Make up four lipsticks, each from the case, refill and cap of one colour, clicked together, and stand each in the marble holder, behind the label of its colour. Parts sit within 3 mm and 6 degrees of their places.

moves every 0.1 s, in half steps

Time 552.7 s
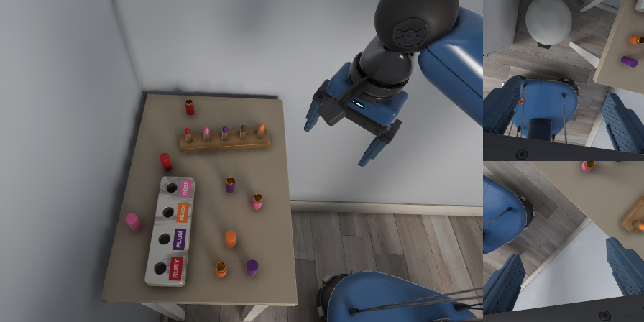C559 R546605323497600500421498561094e618570293 L523596233492599507492493599094e600558201

hold
R500504500 L500504500
R500514500e500516500 L500516500e500516500
R500530500e500534500 L500530500e500534500
R500542500e500542500 L500542500e500544500
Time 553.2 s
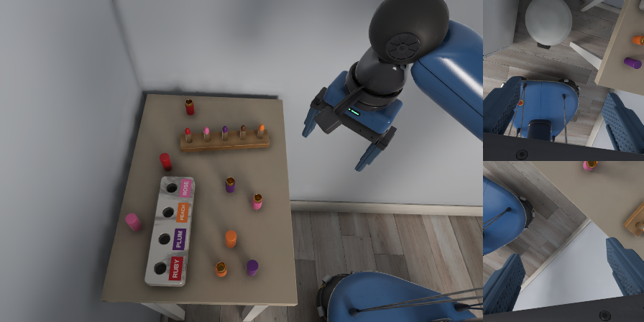C559 R546610323497600500421498561094e618574293 L523601233492599507492493599094e600561201

R500550500e503542499 L500550500e503544499
R500550500e503542499 L500550500e503542499
R500544500e501540498 L500544500e500542500
R502538501e500540500 L502538501e500540500
R503538499e500540500 L502538501e500540500
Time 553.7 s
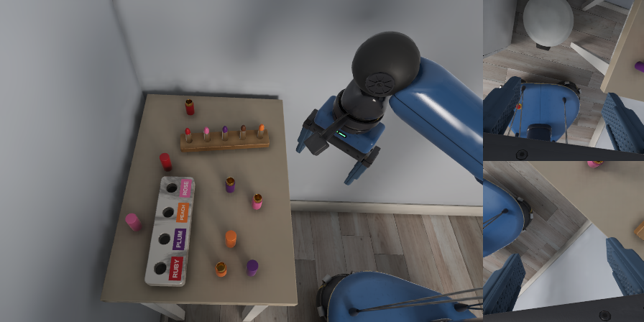C559 R546623323497600500421498561094e618586293 L523614233492599507492493599094e600573201

R501538498e500540500 L500538500e500540500
R500538500e500540500 L500536500e500540500
R500536500e499540502 L500536500e500540500
R500530500e497540501 L500530500e497540501
R500516500e496528502 L500514500e497526501
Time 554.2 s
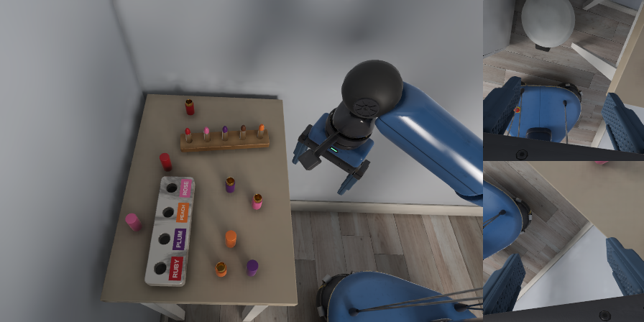C559 R546633323497600500421498561094e618597293 L523624233492599507492493599094e600584201

L500502500
hold
hold
hold
R499500502500500500460
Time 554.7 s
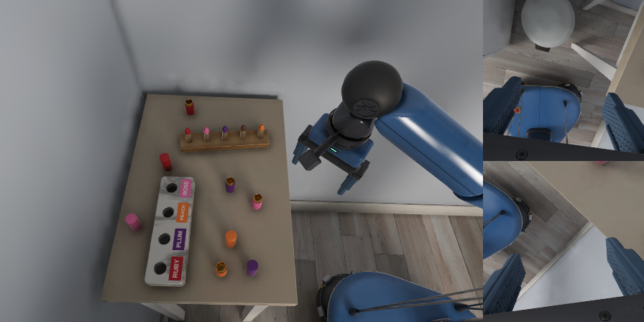C559 R546632323497600500421498561094e618598293 L523624233492599507492493599094e600585201

R489500505498504503460
R476500511496510507460
R458500520494516513500
R442502529491522518500
R435502534490526519460
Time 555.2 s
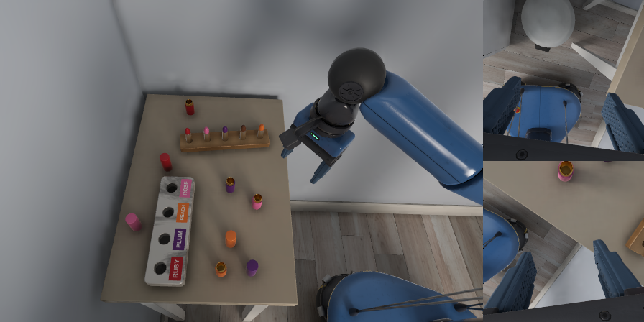C559 R535633328486599495431494572060e613597296 L523624233492599507492493599094e600585201

R435500534488526521460
R435500534488526521500
R434500535490526519500
R434498535490526519500
R434498535488526521500
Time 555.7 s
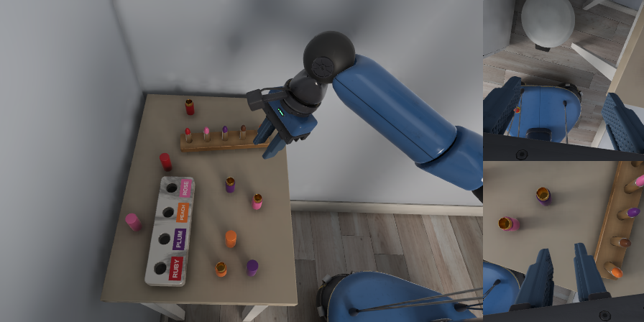C559 R516633338466593490453492588027e604595302 L523624233492599507492493599094e600585201

R435500534488526521500
R434498535490526522500
R435498536491526521500
R435498536490526519500
R434498535488526521500
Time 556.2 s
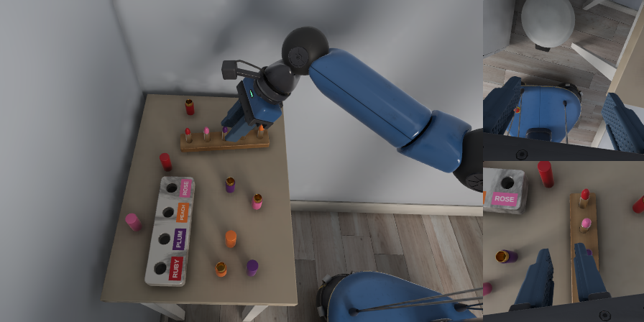C559 R498633348446584491478496597027e597592308 L523624233492599507492493599094e600585201

R438498536490524519500
R449500531492520516500
R461498522494516513500
R477498513497510508500
R489498505499506504500
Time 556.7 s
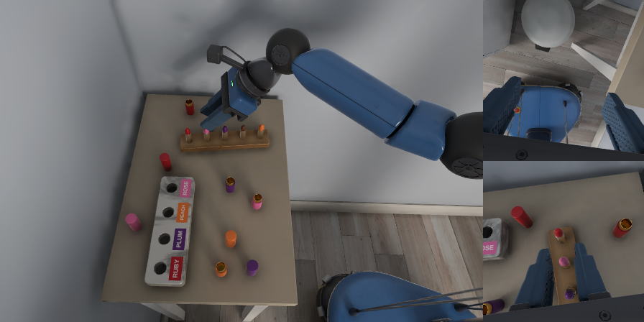C559 R487633354436577495493500600027e591589313 L523624233492599507492493599094e600585201

hold
hold
hold
R498510496
R496522492
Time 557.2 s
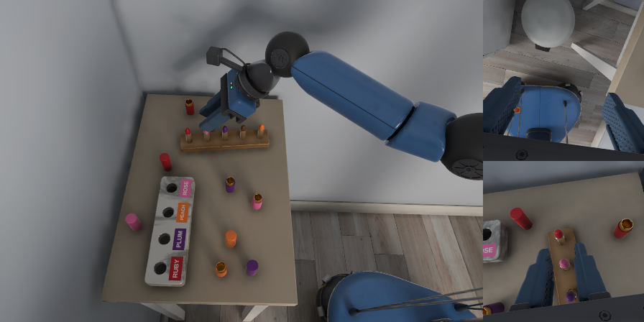C559 R486634354436576496494500600027e591589312 L523624233492599507492493599094e600585201

R496534492
R499540497
R500536500
R502528501
R501516498
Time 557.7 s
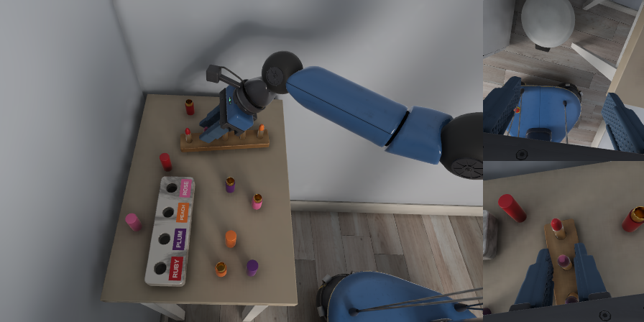C559 R486643353436576496494500600027e590589312 L523624233492599507492493599094e600585201

R500508500
hold
R500500500
hold
hold
R500498500500500500473
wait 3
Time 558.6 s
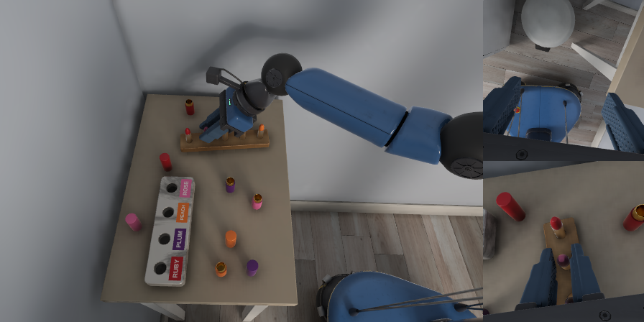C559 R486644353436576496494500600014e590589312 L523624233492599507492493599094e600585201

hold
hold
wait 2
R500486500
R504468498
R514454486500498500500
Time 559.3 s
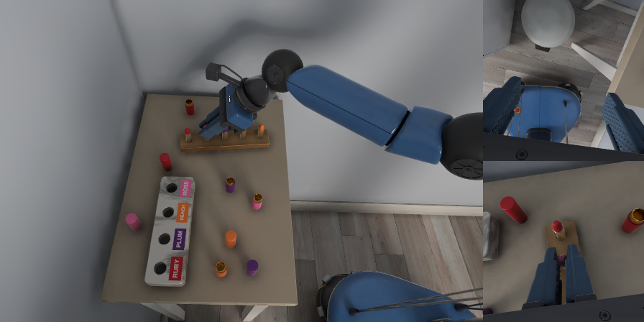C559 R486641353435576496494500600011e591589312 L523624233492599507492493599094e600585201

R530448469499496502500
R548458453499494502500
R560472439500494500500
R561484437500494500500
R557492442
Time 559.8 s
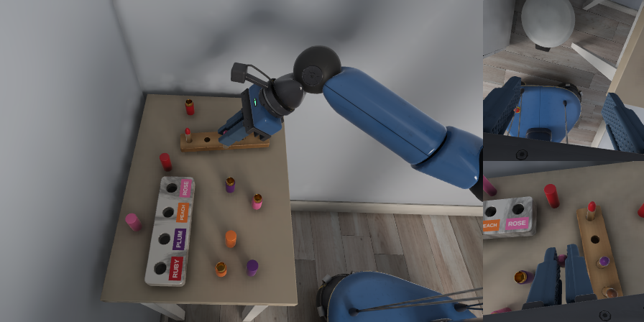C559 R499631340435576493489500599011e605595302 L523624233492599507492493599094e600585201

R546496452500496500500
R537496462
R524496475
R515498484498498499500
R510500492
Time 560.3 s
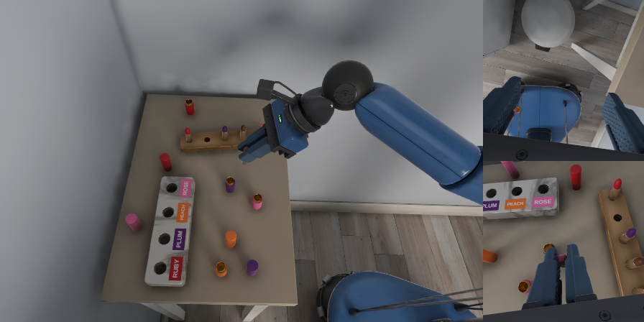C559 R508629331436576492487500599011e614598296 L523624233492599507492493599094e600585201

R505502496
R501500498
hold
hold
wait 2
R505500484
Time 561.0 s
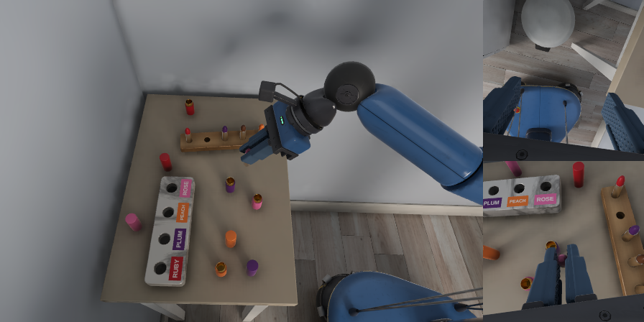C559 R509630330436576491487500599011e615598296 L523624233492599507492493599094e600585201

R513500466
R521502447
R526504436
R520508444
R514512461
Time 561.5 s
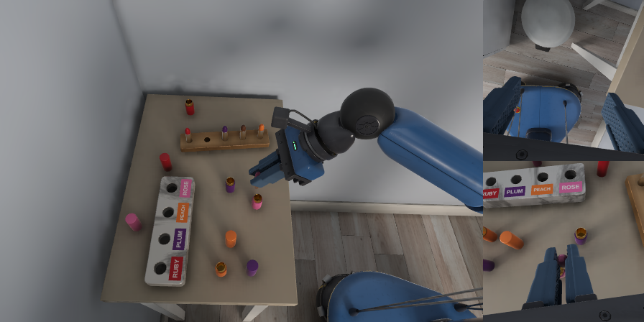C559 R514631317436576492487500599011e624598290 L523624233492599507492493599094e600585201

R509514479 L500500500
R503514492
R499514497
R501514498
R503510499
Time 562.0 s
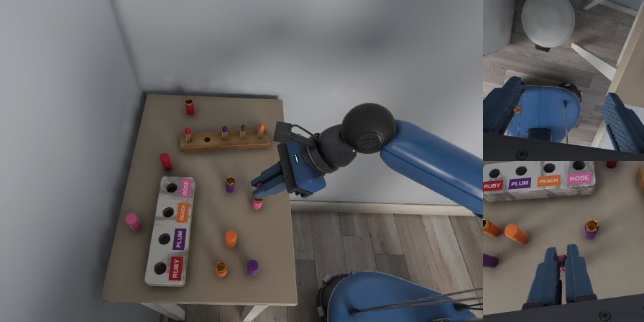C559 R515635314436576491487500599011e626598289 L523624233492599507492493599094e600585201

R502506501
R500504500
hold
hold
hold
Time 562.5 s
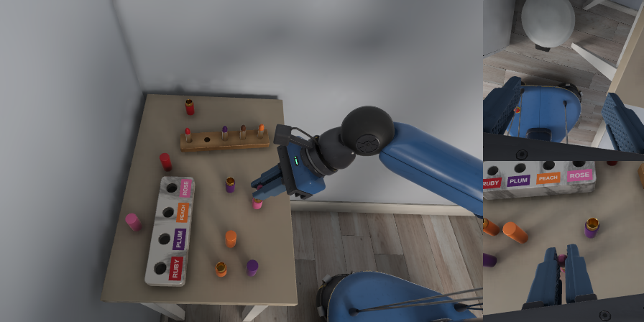C559 R515636314436576491487500599011e626598289 L523624233492599507492493599094e600585201

R500508500
R500516500
R500520500
R502520501
R503522499
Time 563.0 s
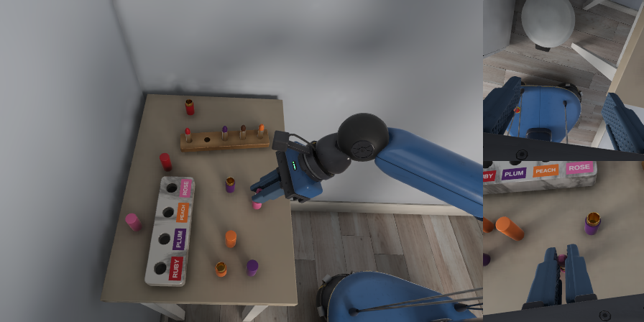C559 R515640314436576491487500599011e627598289 L523624233492599507492493599094e600585201

R503520499501500498500
R503524499502500494500
R503526499
R503528499
hold
hold
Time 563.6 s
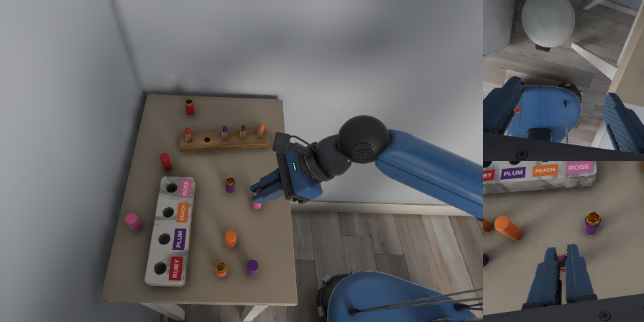C559 R515641314435576492487499599012e626598289 L524624233492599507492492599094e600585201

R501514498498500496500
R501500498498500499500
R501488498
R500478500
R500476500
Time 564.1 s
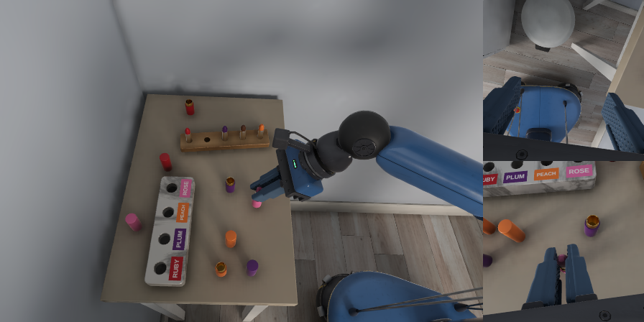C559 R514638314436576491487500599012e627598289 L523624233492599507492493599094e600585201

R503486499
R500492500
hold
hold
hold
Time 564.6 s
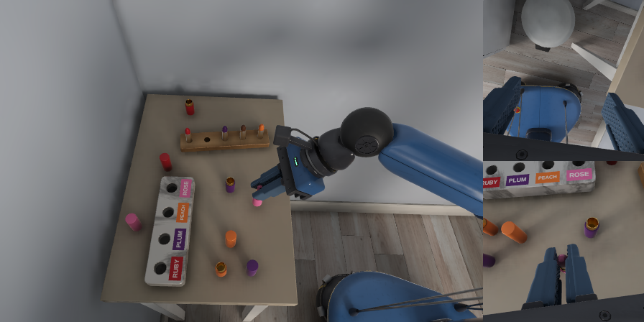C559 R514637314436576491487500599012e626598289 L523624233492599507492493599094e600585201

hold
R501510498
R501522498
R502520501
R502514501
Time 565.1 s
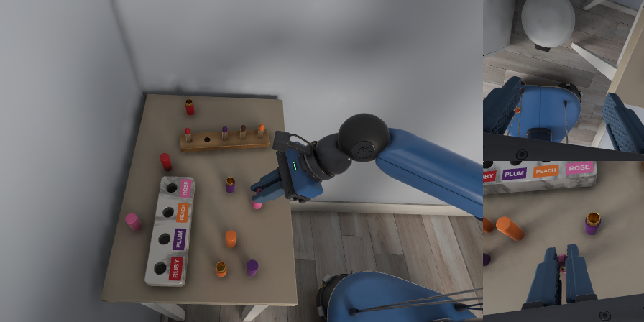C559 R515640314436576491487500599012e627598289 L523624233492599507492493599094e600585201

R500506500
hold
hold
R500502500500500500522
hold
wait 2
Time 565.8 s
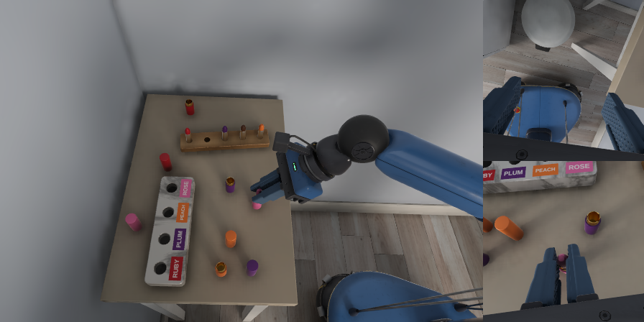C559 R515641314435576492487500599020e627598289 L523624233492599507492493599094e600585201

R500500500
hold
R501492498
R500478500
R485470497
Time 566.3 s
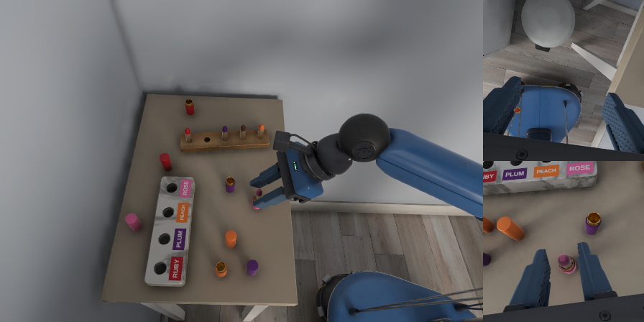C559 R515639314435576491487500599034e627598289 L523624233492599507492493599094e600585201

R458470491
R431478485
R414490481499500502500
R408498480
R408500480
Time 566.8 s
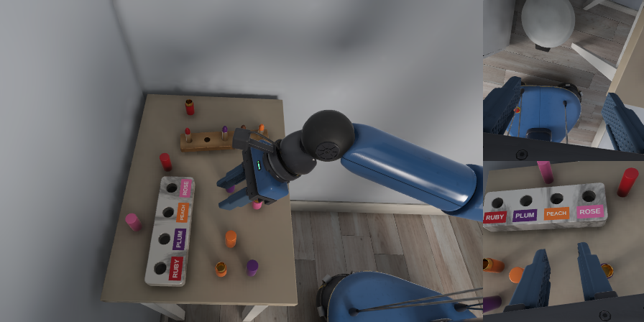C559 R496635310435575491487500599034e611597294 L523624233492599507492493599094e600585201

R410500481
R408500480501500503500
R408500480
R408500480
R414500481
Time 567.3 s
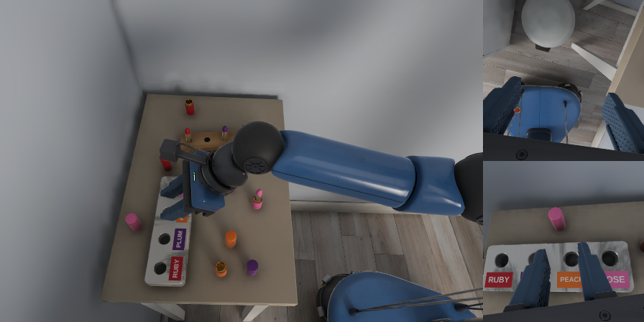C559 R470635304434575491487500599034e587590296 L523624233492599507492493599094e600585201

R425500484
R441500487
R458500491499500502500
R473498494
R488498497
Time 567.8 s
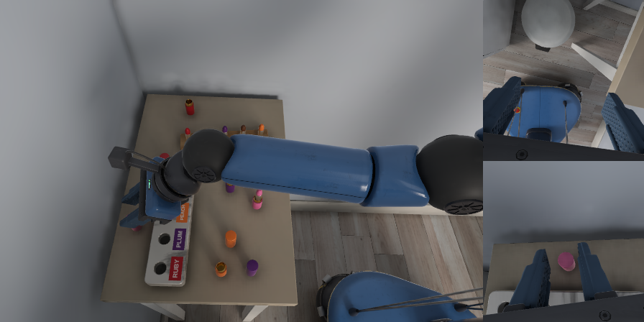C559 R454635301434574491487500599034e572582297 L523624233492599507492493599094e600585201

R497500498
hold
hold
hold
R501512503
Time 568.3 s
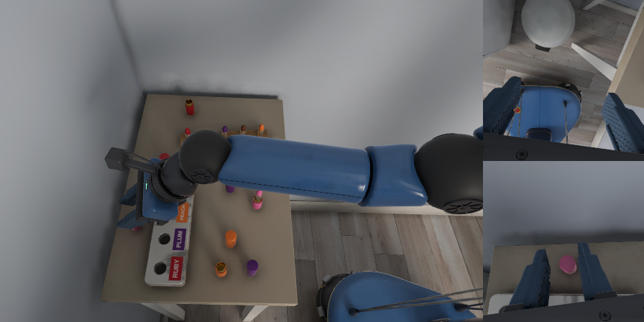C559 R454635301434574491487500599034e572581297 L523624233492599507492493599094e600585201

R501526503
R502536501
R500540500
R500536500
R501526498
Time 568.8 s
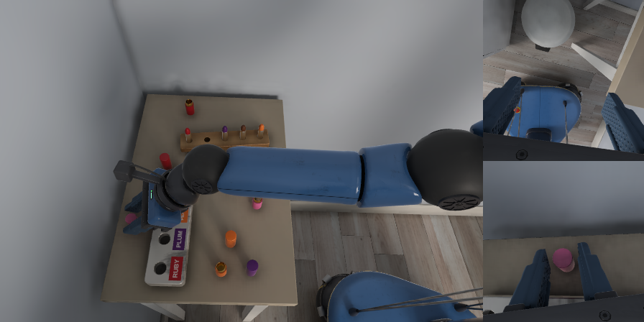C559 R454645301434574491487500599034e570580297 L523624233492599507492493599094e600585201

R502516501
R500508500
R500504500
hold
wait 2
R502498501500500500466
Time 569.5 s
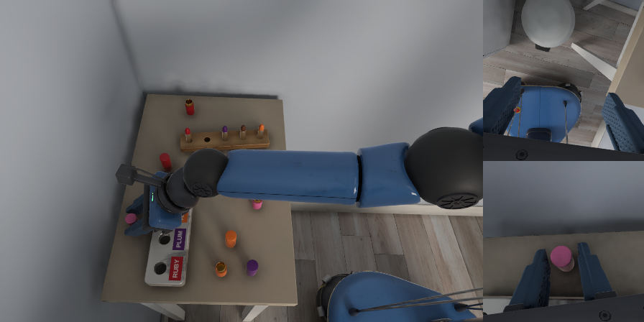C559 R454647301434574491487500599034e569579297 L523624233492599507492493599094e600585201

hold
R500500500
hold
hold
hold
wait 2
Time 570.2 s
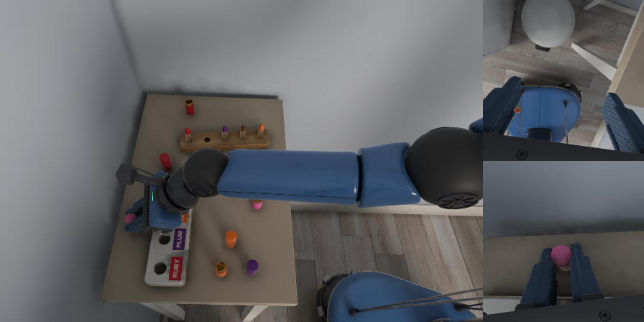C559 R454647301434574491487500599020e569579297 L523624233492599507492493599094e600585201

R501488498
R503472499
R511448502
R524428507
R551432514
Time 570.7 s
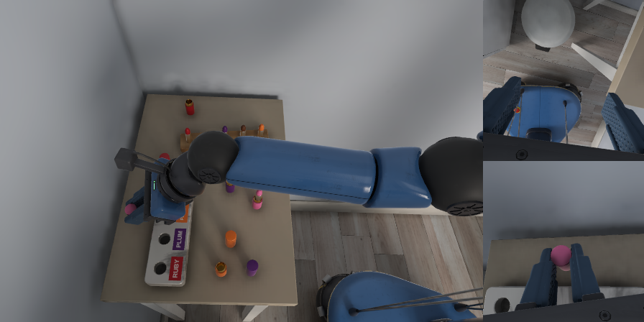C559 R458635302434574491487500599020e575583297 L523624233492599507492493599094e600585201

R575448521
R592466525
R598482526
R600490526
R599490527
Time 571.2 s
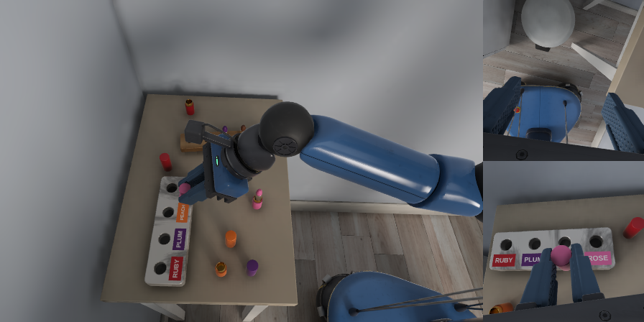C559 R484627309434574491487500599020e598594296 L523624233492599507492493599094e600585201

R597492528
R590492524
R576492519
R561496516
R543498511
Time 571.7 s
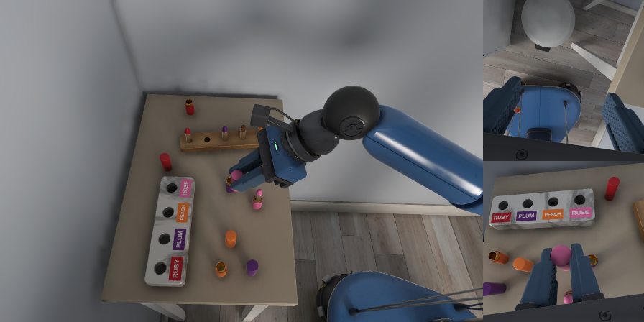C559 R505625314434574491487500599020e617598293 L523624233492599507492493599094e600585201

R528498509
R514498504
R506500502
hold
R502500501
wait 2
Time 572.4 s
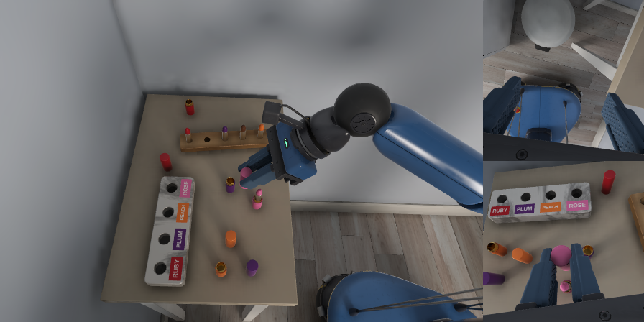C559 R508625315434574491487500599020e620598292 L523624233492599507492493599094e600585201

hold
R507500497
R517500497
R525502495
R529506495
R525508495
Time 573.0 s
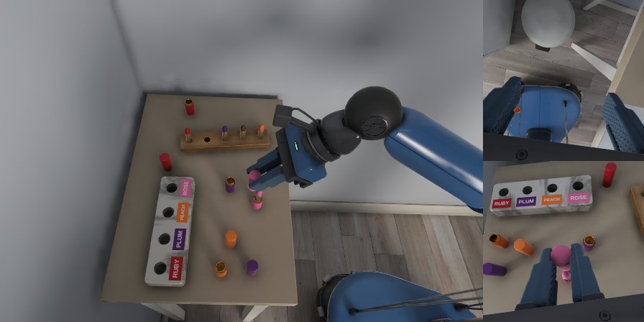C559 R513626315434574491487500599020e624598290 L523624233492599507492493599094e600585201

R518510498
R510512499
R504516501
R501526498
R501536498
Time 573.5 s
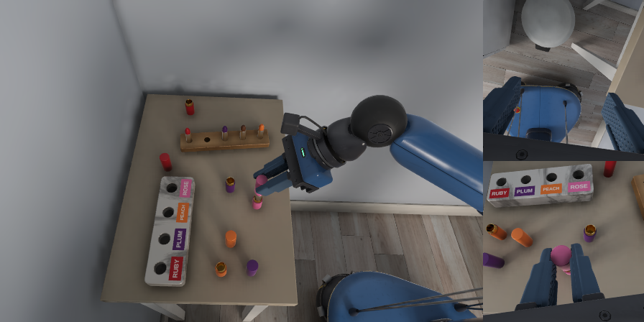C559 R515630314434574491487500599020e627598289 L523624233492599507492493599094e600585201

R500534500
R500528500
R500520500
R500514500
hold
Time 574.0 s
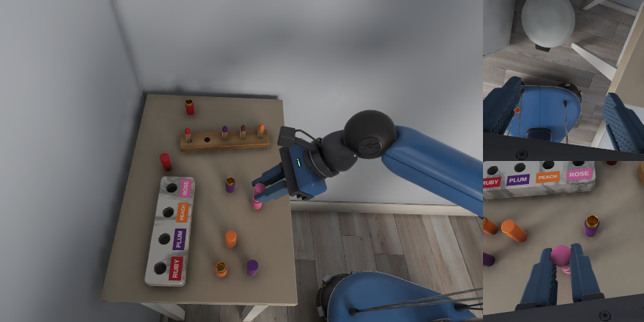C559 R515637314433574491487500599020e628598289 L523624233492599507492493599094e600585201

hold
hold
hold
R502506501501500498500
R502514501
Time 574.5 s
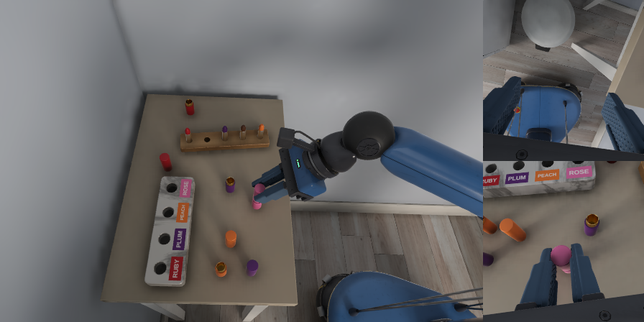C559 R515639314434575491487500599020e628598289 L523624233492599507492493599094e600585201

R500516500501500498500
R503522499501500496500
R503528499500500493500
R503532499
hold
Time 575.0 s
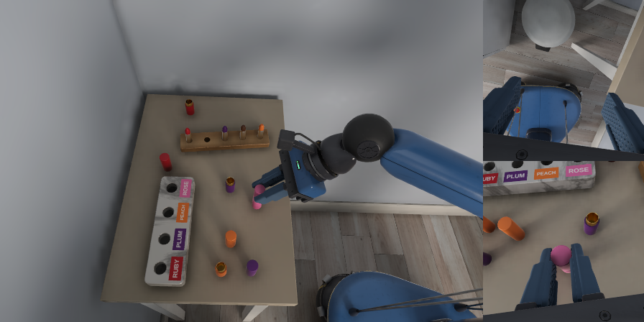C559 R515639314434574492487499599020e628598289 L524624233492599507492492599094e600585201

hold
R500516500499500494500
R500496500499500497500
R500464500500500500500
R493432500
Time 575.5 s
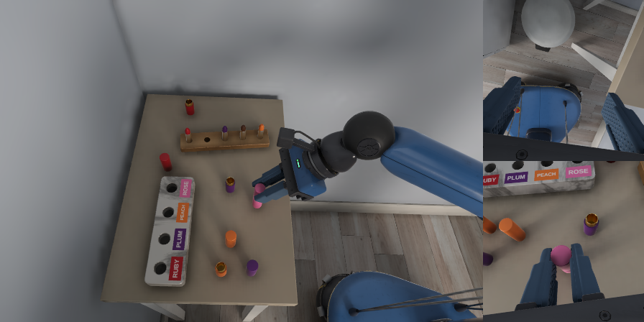C559 R515636314434574492487500599020e628598289 L523624233492599507492493599094e600585201

R469432503
R440448511500498500500
R416474514
R404496518500498500500
R410506517500498500500
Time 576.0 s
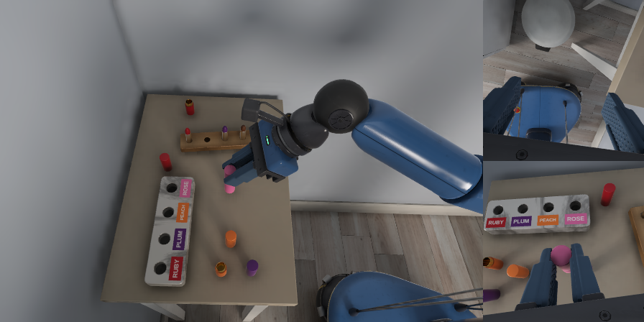C559 R498625317434575491486500599020e610597296 L523624233492599507492493599094e600585201

R424506514
R444506509
R462506506
R481504504500498500500
R492502502
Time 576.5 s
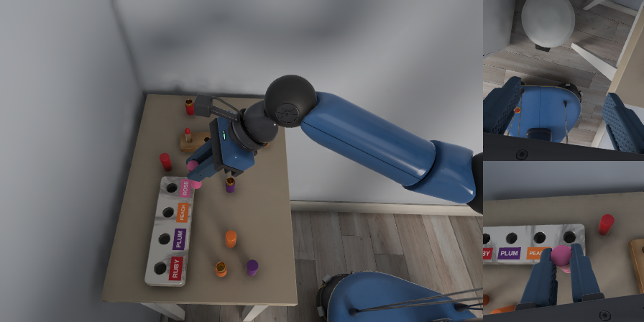C559 R483627320434575490484500599020e597594300 L523624233492599507492493599094e600585201

R496502502
hold
hold
hold
hold
R488500499
